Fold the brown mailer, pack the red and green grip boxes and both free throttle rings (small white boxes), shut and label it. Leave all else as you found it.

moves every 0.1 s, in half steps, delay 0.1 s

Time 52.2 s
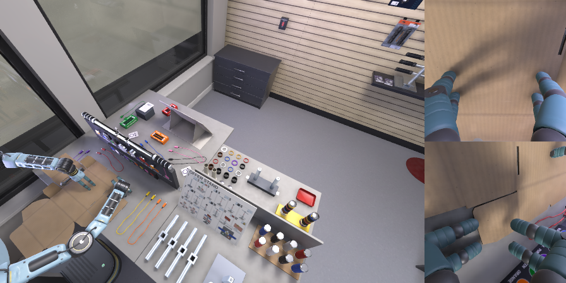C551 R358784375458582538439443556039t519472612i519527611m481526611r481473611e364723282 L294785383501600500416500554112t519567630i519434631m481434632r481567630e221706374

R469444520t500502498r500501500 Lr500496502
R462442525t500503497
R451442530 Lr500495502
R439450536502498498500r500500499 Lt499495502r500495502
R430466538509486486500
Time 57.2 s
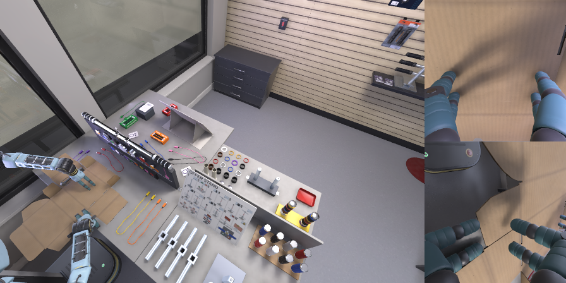C551 R325786323458582539440443555037t519474611i519527611m481526611r481475609e378719235 L294785383500600501416500554112t519567631i519434631m481434631r481567631e222706374

R488500510
hold
R490494508r500497502 Lt500493502i500504502m500505502
R488482508r500497502
R488468510 Lr500491502
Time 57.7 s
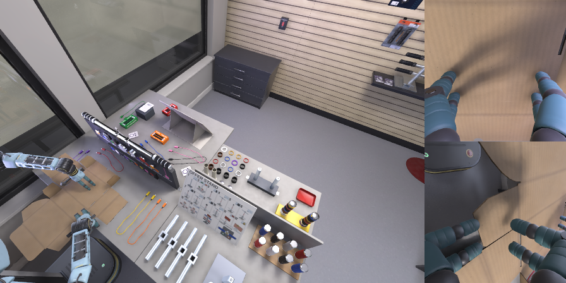C551 R324786324458582538439443556037t519473611i519527611m481526611r481474611e378720237 L294785383500600501416500554112t519567631i519434631m481434631r481567631e222706374

R485456513r500499501 Lr500491503
R480450518r500501500
R471444522r500501499 Lt500493503r500491503
R461442529 Lm500504502
R452446535 Lt500492503i500503502
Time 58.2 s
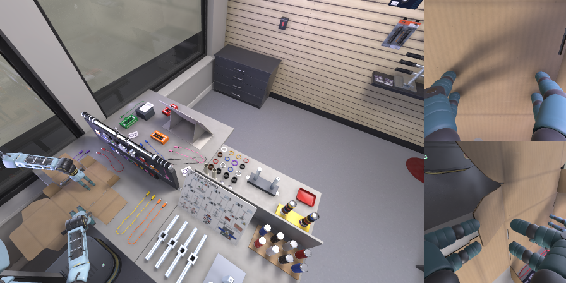C551 R322776325458582538439443556036t519474610i519527611m481526611r481473612e379718238 L294785383500600501416500554112t519567631i519434631m481434631r481567631e222706374

R440458540497492495500
R430478542490478488500 Lr500491503
R421502546483470476500t500497503
R418520548475474466500t500497503
R422528549470484457500
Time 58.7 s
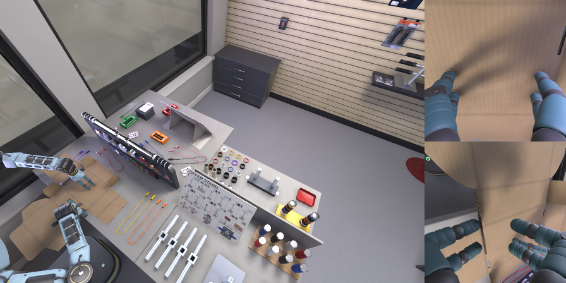C551 R309771332461588528429452551037t519473611i519527611m481526611r481473611e377723253 L294785384500600501416500554112t519566631i519433631m481434631r481566631e222706374

R424538547469492453500t500499501
R432548543473496455500
R443556535479498465500 Lr500492503
R455560527485500474500t500501500 Li500505502
R462560523491500484500t500501499
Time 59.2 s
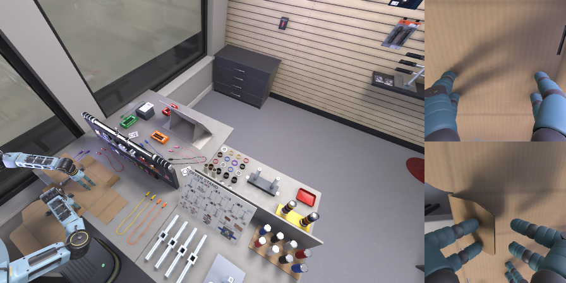C551 R296780340486599508417484554038t519472612i519527611m481526611r481473611e360727282 L294785384500600501416500554112t519566631i519433631m481433631r481565631e222706374

R479530514 Lm500506502
R500480502502500500500t500501499 Lt500494502r500493503
R523432487506500509500t500501499e545476481
R547398473511500515500
R570394468512502519500 Li500505501
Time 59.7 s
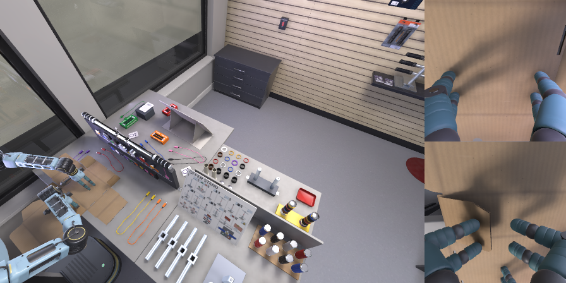C551 R294779341489599507417487554037t519474611i519527611m481526611r481473611e355727287 L294785384500600501416500554112t519566631i519433631m481434631r481566631e222706374

R598408470514504521500
R622432475515508524500 Li500505501
R639452481517510526500
R646472486517512526500 Li500505502r500492502
R652490489517514524500
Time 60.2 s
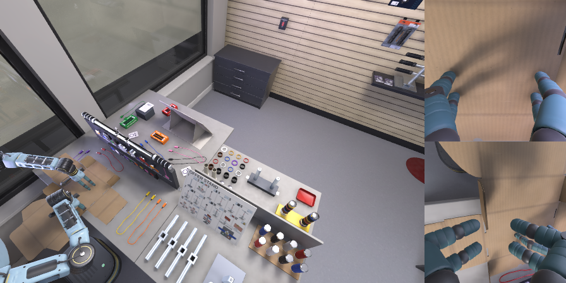C551 R315763336474595518423468555037t519474610i519527611m481526611r481473611e373721269 L294785383500600501416500554112t519566631i519434631m481434631r481566631e222706374

R651510493516514522500
R648530495517516518500
R646544498515516515500
R643554500514518513500
R635556500512516511500 Lr500493503
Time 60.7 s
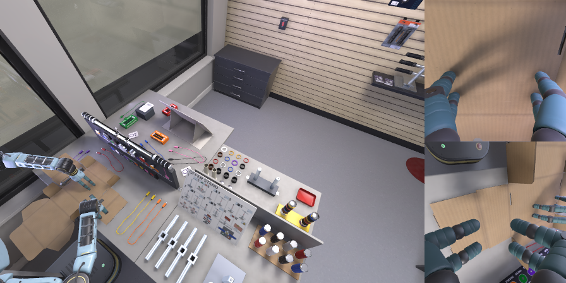C551 R344767335463587531434451558037t519474610i519527611m481526611r481473611e381716245 L294785383500600501416500554112t519566631i519434631m481434631r481566631e222706374

R620552501510514510500 Li500505503
R590540501509512506500
R553524501505508503500
hold
hold
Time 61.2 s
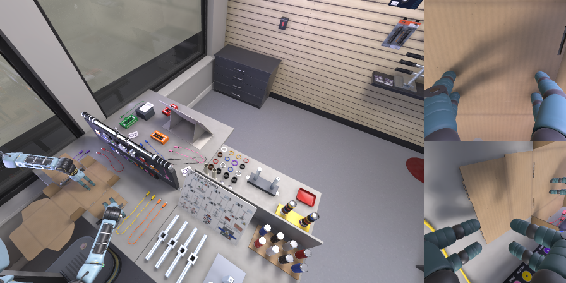C551 R364775336461583540442444559037t519474610i519527611m481526611r481473611e381716239 L294785383500600501416500554112t519566631i519434632m481434631r481566631e222706374

R502502500
hold
R500504502
R493524505
R488546508 Li500505501
R486560509
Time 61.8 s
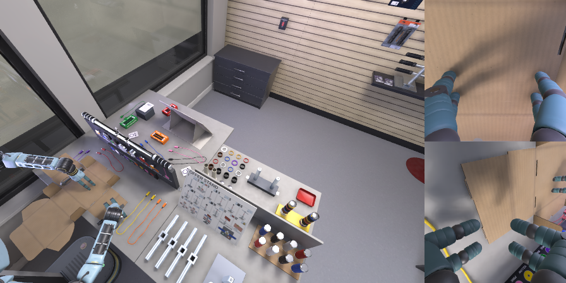C551 R364777336461583540442444560037t519474610i519527611m481526611r481473611e380716239 L294785383500600500416500554112t519566631i519434632m481434631r481566631e222706374

R488560508e492520519
R488544510
R488524510
R486508509 Lt500493503
R486504507t500499501 Lr500492503
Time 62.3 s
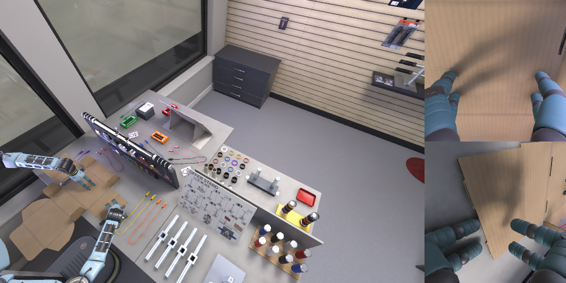C551 R362786337461583540442444559036t519474610i519527611m481526611r481474610e379720242 L294785383500600501416500554112t519566631i519434631m481434631r481566631e222706374

R486504507
R486504509
R486504509r500499501
R486502509 Li500504502m500504502r500491502
R486498507500500502500r500499501
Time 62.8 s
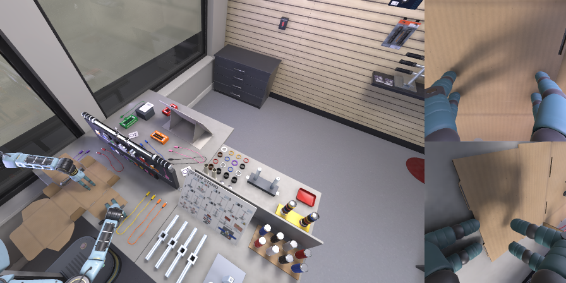C551 R361786338462583540442445560037t519474611i519527611m481526611r481474611e379720243 L294785383500600501416500554112t519567631i519435631m481435631r481567631e222706374

R486492509r500499501
R486482509
R483472511 Lt500492503i500503502r500492503
R479462514
R476458515t500502498r500500499 Lm500503502r500493503
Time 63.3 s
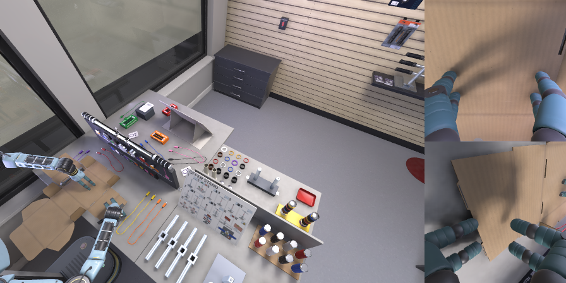C551 R360783338461584539441445559039t519471613i519527611m481526611r481473611e379719243 L294785383500600501416500554112t519567631i519435632m481435632r481565631e221706374

R469456520t500503498 Lt500491502i500503501
R464456523t500503498 Lm500503501
R459456528t500502498 Lm500503501
R462464527 Lr500494503
R485480511t500500501 Li500502501m500503501
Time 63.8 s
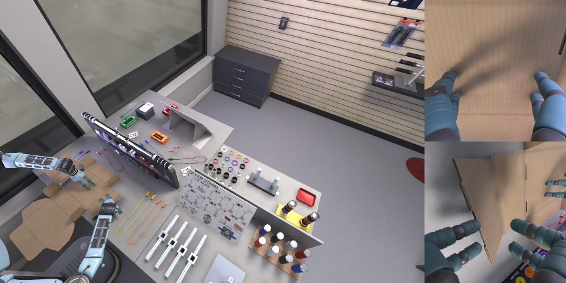C551 R356773341461584539441445559035t519475609i519527611m481526611r481474611e380717244 L294785383501600501416500554112t519565631i519434631m481434632r481565631e221706374

R514500493t500498502 Lt500493503
R535526479t500498503 Lt500494503r500494502
R542542474 Li500503501m500503501
R530538482t500499501 Lr500495501
R517524489 Lt500495502r500496501
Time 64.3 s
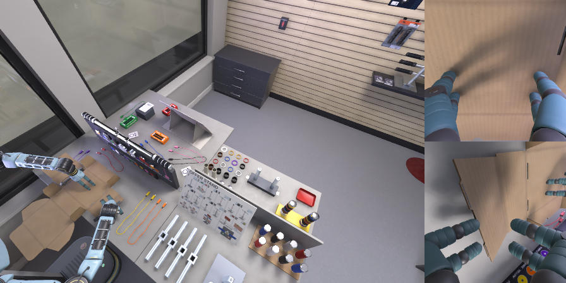C551 R360775339461583539442444559037t519473611i519527611m481526611r481474611e380717243 L294785383500600501416499554112t519565632i519434631m481434631r481564632e222706374

Lm500503501
hold
Lr500496501
Lt500495501r500497501
Lm500503500
R500500502 Lt500496501
R499502504
hold
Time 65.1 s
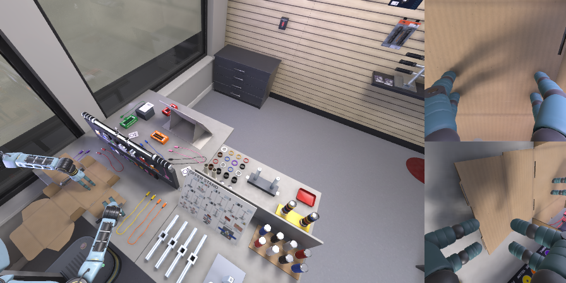C551 R361777338461583540442444560037t519473611i519527611m481526611r481474611e380717241 L294785383500600501416500554112t519565631i519434631m481434631r481565631e222706374

R499502504
Lm500502502r500497502
hold
R500500502
Lt500496502r500497501
R502508498
R510522492
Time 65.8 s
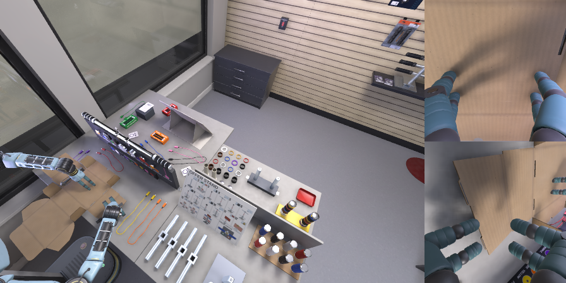C551 R361777338461583540442444560037t519473611i519527611m481526611r481474611e380717242 L294785383500600501416500554112t519566631i519434631m481434631r481566632e222706374

R512536490500500498500 Lt500496502
R508544493 Li500502501
R491540506 Lr500498501
R464526523500500500500
R448502532500496500500 Lt500496501i500501500
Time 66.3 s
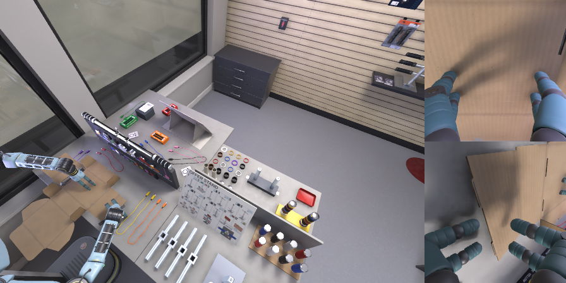C551 R362784337461583540442444559037t519473611i519527611m481526611r481474611e379719241 L294785383500600501416500554112t519566632i519435631m481434631r481566631e222706374

R443478535500490500500 Lm500501500
R449456530500484500500e504492531
R458436524500484500500
R456424525500486500500t500501499 Li500501501
R448420532498488498500
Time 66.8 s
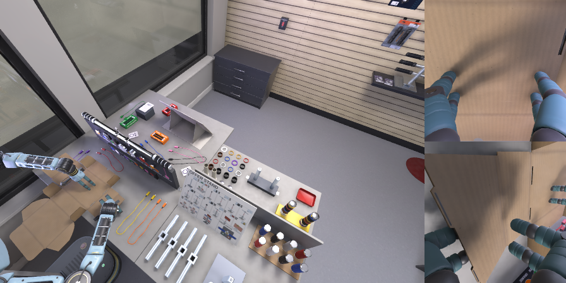C551 R353779342459583537438444555038t519473611i519527611m481526611r481474611e379720247 L294785383500600501416500554112t519566631i519434631m481434631r481566631e222706374

R434424541495490495500 Lt500497502
R419432552493492492500
R406442560490490488500 Lm500501501
R398450564489490485500 Lr500498500
R394458565486488481500
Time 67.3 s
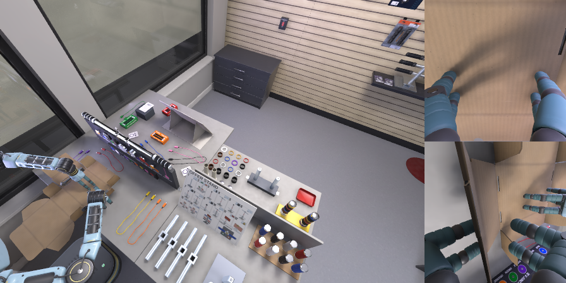C551 R340765350459586532432448552037t519474611i519527611m481526611r481474611e378718259 L294785383500600501416500554112t519566632i519435631m481434631r481566631e222706374

R392468565486490479500 Lt499496501i500500501
R397480562486490479500
R406492558488492481500 Lr500498501
R429486544491496486500 Lt500497500i500501500
R460462526494498491500 Li500501500
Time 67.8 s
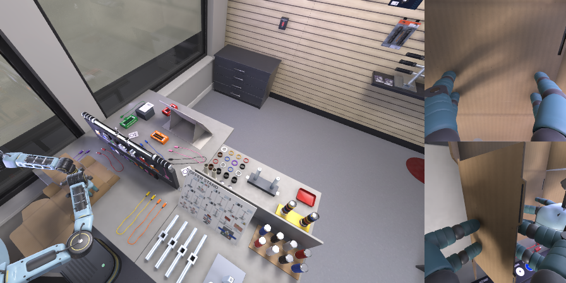C551 R319759363469593520422464551037t519474611i519527611m481526611r481474611e368716283 L294785383500600500416500554112t518566631i519434632m481434631r481565631e222706374

R491440504497500493500t500499501e500464520
R515424487499500496500 Li500501500
R531426472
R541438462 Lr500499501
R538456465 Lt500498502
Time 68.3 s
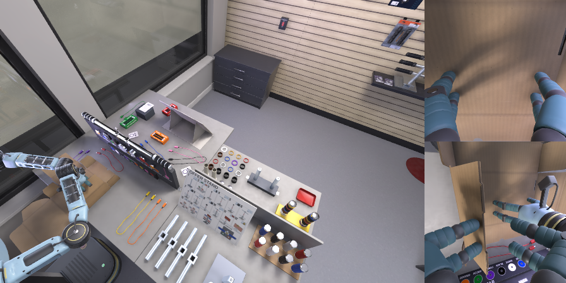C551 R317748364474595517420469551038t519473611i519527611m481526611r481474611e366710288 L294785383500600501416500554112t518566630i519434631m481434631r481566631e222706374

R525474477t500501499
hold
hold
hold
hold
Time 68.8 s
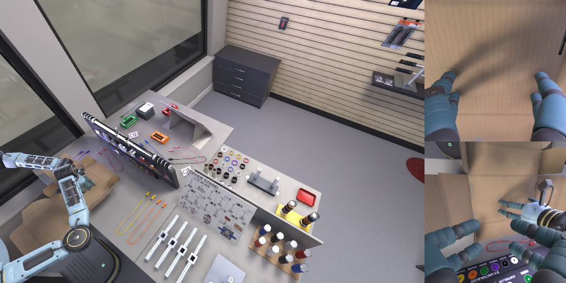C551 R321742359474595517420469551037t519474611i519527611m481526611r481474611e370708284 L294785383500600501416500554112t518566631i519434631m481434631r481566631e222706374

Rt500498502i500502502m500502502r500498502 Lm500502500
Rt500489512i500510512m500511512r500489512
Rt500476519i500525519m500525519r500475519
Rt500469517i500533517m500533517r500467517
Rt500474509i500529510m500529510r500472510 Lm500501501
Rt500486503
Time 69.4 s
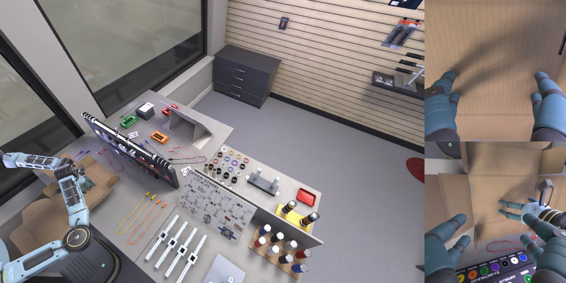C551 R321742359474595517420469551091t518446630i519553630m481553630r481447630e370708284 L294785383500600501416500554112t518566631i519434631m481434631r481566631e222706374

Rt500492500i500509500m500509500r500491501 Li500500501
hold
hold
R512502502498500498500t500512500i500488500m500488500r500512500 L504522493
R524502501495500495500t500512500r500512500 L511522488
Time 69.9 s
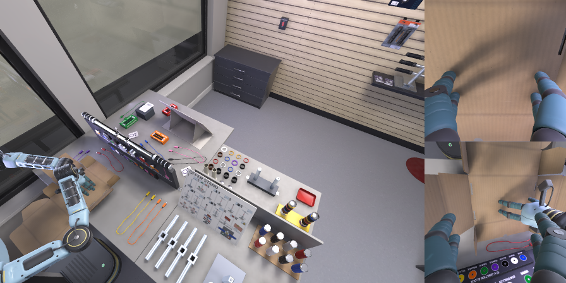C551 R321742359474595517420469551112t518434631i519566631m481566631r481434631e370708284 L294785383500600501416500554112t518566631i519434632m481434631r481566631e222706374

R539504500494500491500t500511500i500488500m500489500r500511500 L520522484
R551504501490500488500t500510499i500489499m500490499r500510499 L527522479t501496501
R560506498491500486500t500511500i500489500m500489500r500510500 L529522478i500498499r500496501
R566504500489500483500t500511500i500488500m500489500r500510500 L530522476
R566504500489500483500t500512500i500488500m500488500r500511500 L529522478t500494502m500499500r500495502
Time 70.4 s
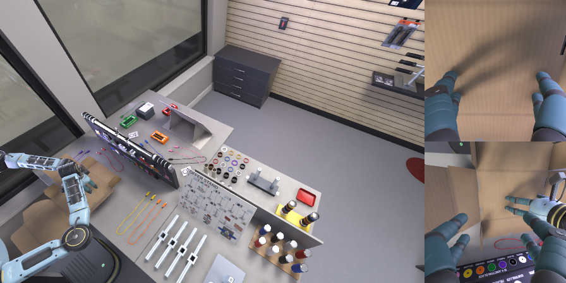C551 R330743359481597512418478553077t518454631i519547631m481547631r481452631e371706285 L297785381501600500416501554112t519568630i519436632m481436632r481568630e225707374

R566506500489500483500t500512500i500488500m500489500r500511500 L529522478i500497499
R566506500489500483500t500512500i500488500m500489500r500511500 L529522478m500498499
R567508502489500483500t500505500i500490500m500489500r500511500 L530520476t500494502i500497498r500495502
R567512504491500484500t500505500i500495500m500495500r500505500 L530520476r500495502
R564516507491498486500i500496500m500495500r500505500 L530520476t500494502r500494502
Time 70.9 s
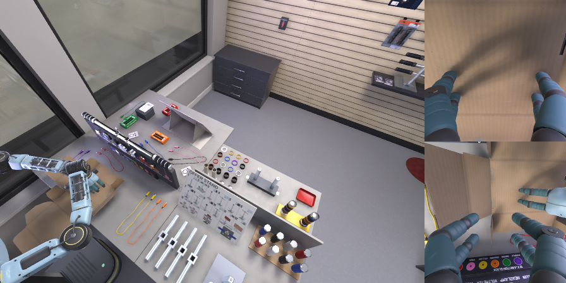C551 R343744359492600505416491554046t519469631i519531631m481532631r481467632e371703285 L303785378501600500416500554112t519567630i519435631m481435631r481567631e230708373

R561522511492498488500t500504499i500495499m500495499r500505499 L530520476i500497499
R558526514494500491500t500510497i500485496m500484496r500516496 L530520476
R555532518t500501500i500499500m500499500r500502500 L529520478m500498500
R551536521t500498501i500503501 L529520478
R548540523 L529520478t500494503
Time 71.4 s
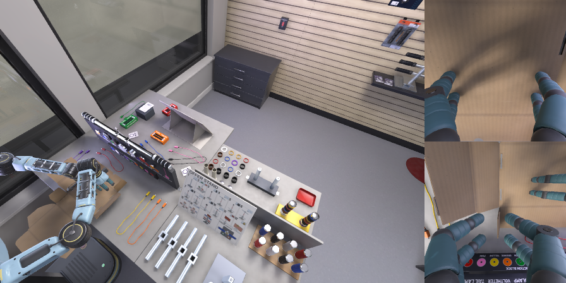C551 R355749362499600500416499554031t519475630i519523630m481523630r481476630e370702287 L308785374500600501416500554112t519566631i519434631m481434631r481566631e235708372

R546542524500500498500 L529520478
R544542526 L530520476r500494503
R540538525 L530520476e534506487
R533532519 L527520477m500499499
R526524514 L523520480i500497500
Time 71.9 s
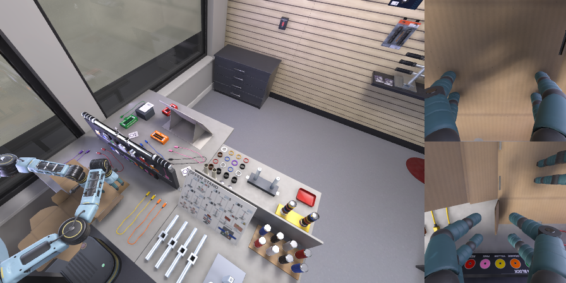C551 R364757367500600499416500554040t519472631i519528631m481528631r481472631e367703290 L314785371500600501416500554112t519566631i519434631m481434631r481566631e240709370

R519516508 L517520485r500494502
hold
hold
hold
Lm500499500
hold
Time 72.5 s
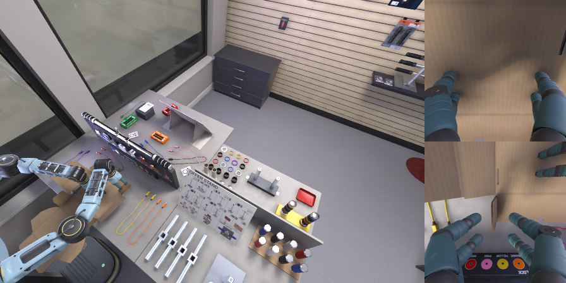C551 R366759368500600500416500554040t519472631i519528631m481528631r481472631e365704292 L316785370500600500416500554112t519566631i519434632m481434631r481566631e243709369

Lt500494502
hold
R505500497 Lt499494501i500497498
hold
hold
R502502498 Lt500494502
Lr500493502
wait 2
R504520499 L501520494
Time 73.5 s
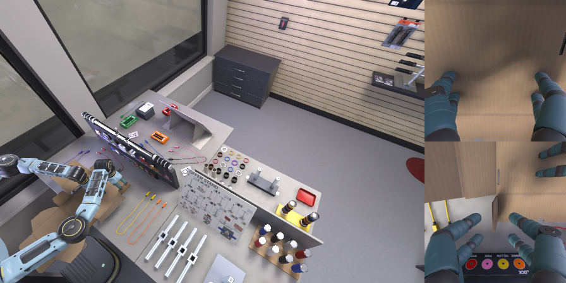C551 R366759368500600500416500554040t519472631i519528631m481528631r481472631e366704292 L316785370500600501416500554112t518566631i519434631m481434631r481566631e243709369

R507538497 L499520496t500494503
R507552497
R507558497 L497520497t500495503
R505558497 L496520499
R505552497 L494520499
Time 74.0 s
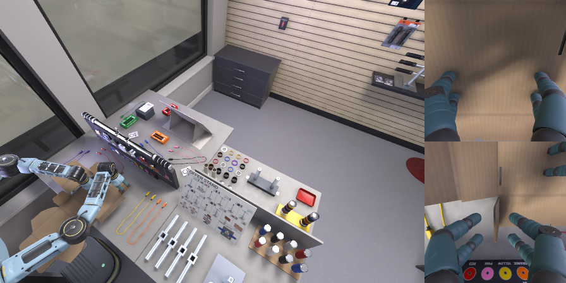C551 R367767368500600500416500554040t519472631i519528631m481528631r481472631e365706292 L316785370500600501416499554112t518565632i519433631m481433631r481566631e243709369

R502538498
Re496502501 Lt500496501i500499500m500501501
hold
R500502500 Lt501497500m500502501r500496502
Lt501498501i500501501
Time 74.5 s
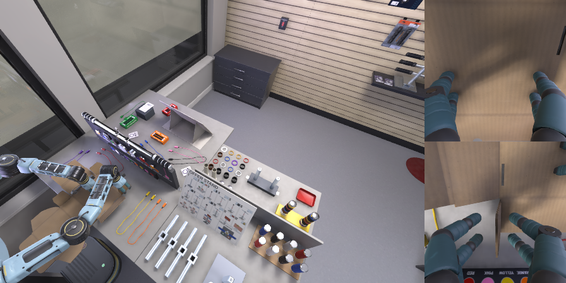C551 R368773367500600500416500554040t519472631i519528631m481528631r481472631e363709292 L316785370499600501416499554112t518564632i519432630m481432631r481564631e243708369

Lt501499501m500503502
Lr500497502
Lt500499500i500502500m500504501r500497501
R498500502
Lt500499500
Li500502501m500504501r500497501
Lt500499500
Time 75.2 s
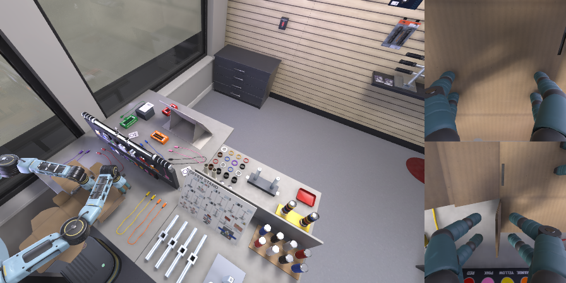C551 R368773367500600500416500554040t519472631i519528631m481528631r481472631e363708292 L316785370500600501416499554112t519565631i519433630m481433630r481566631e242708369

hold
Lr500497501
Lt500500501m500504502
Rm500492501r500509501 Li500503502
Rm500484496r500516496
Rm500484496r500516496
Rm500485495r500515495 Lm500504502r500497501
Rm500485494r500515494
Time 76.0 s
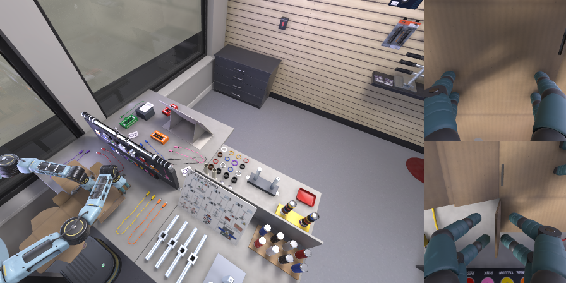C551 R368773367500600500416500554040t519472631i519528631m481514629r481486629e363708292 L316785370500600501416500554112t518566632i519433631m481434631r481566631e242708369

Rm500486493r500514493
Rm500486493r500514493
Rm500486492r500514492 Lt501500500
Lm500505501
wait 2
R486486487 Lt500499499i500503500
R475476472
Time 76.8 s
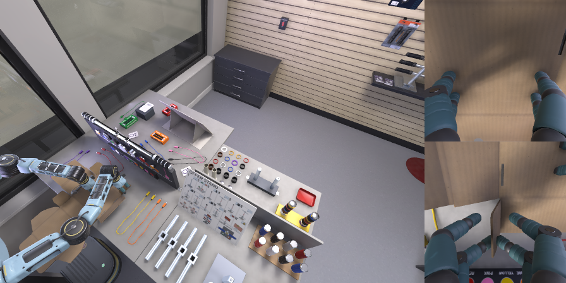C551 R368773367500600500416500554040t519472631i519528631m481507626r481493626e363708292 L316785370500600500416500554112t519566631i519434631m481434631r481566631e242708369

R464470456
R459472444 Lr500497502
R454482437
R453492433 Lt500499501i500503502
R450504436e528506453 Lr500496502
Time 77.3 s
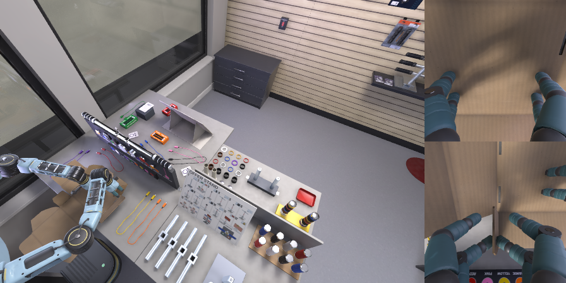C551 R361768358501600501416500554040t519472631i519528631m481507626r481493626e370709284 L316785370500600501416500554112t519566630i519434630m481434631r481567631e242708369

R448516438 Lt500499502
R449530444 Lm500504503
R454540449
R461548455 Lr500496501
R469550465 L494516501
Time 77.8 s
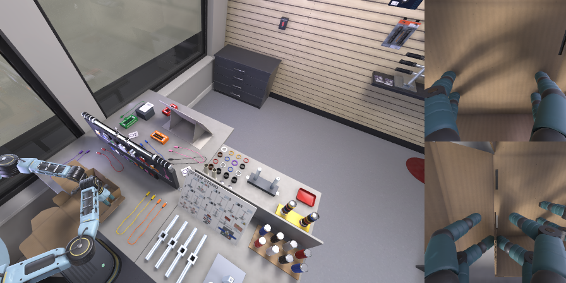C551 R351772347501600501416500554040t519472631i519528631m481507626r481493626e375711275 L316785370500600501416500554112t519566631i519434631m481434632r481566631e242708369

R478538477 L494492501r500496501
R488524487 L496460501m500505501
L496422501
L500388502t500500499i500501500m500501499r500501500
L501374504i500498499m500497498r500502499
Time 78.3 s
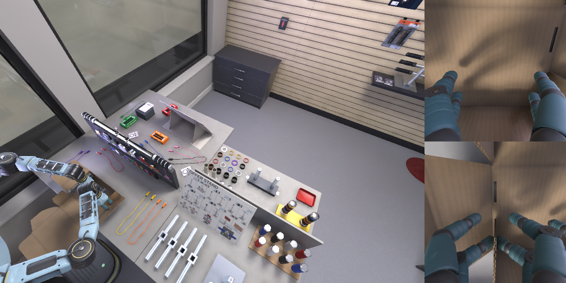C551 R348776343500600501416500554040t519472631i519528631m481506625r481493625e375714272 L315778370500600501416500554112t519565632i519436632m481438633r481563632e241706370

L506372509t500501499m500496498r500503499e504442511
Rm500488494 L514390521e513448505
L522414531e523456499
L528450541m500499500
L531482547
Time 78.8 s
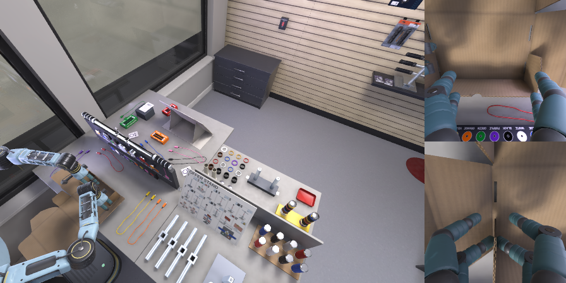C551 R348776343500600501416500554040t519472631i519528631m481506625r481493625e375714272 L318756374500600501416500554112t519566631i519434631m481435631r481566631e241696372

L530502549
L527514545
L518532530
L509550516
L503562507
